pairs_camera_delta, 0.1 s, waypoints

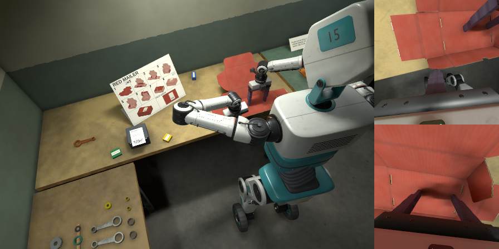R 458 -151 1420, 10 68 73, 96 -27 12, 99. L 301 -12 1296, 27 43 86, 92 -39 -10, 0. Base. Camera 1895, -7 -60 -80

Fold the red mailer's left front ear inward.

R: position x=+3 y=+8 z=+11 rotation rx=-0.6 ry=+0.0 rz=+0.1 grip=+1 | L: position x=-2 y=-4 z=+5 rotation rx=-0.4 ry=-0.3 rz=+0.3 | base forward=+0 left=+0 turn_left=+0.0
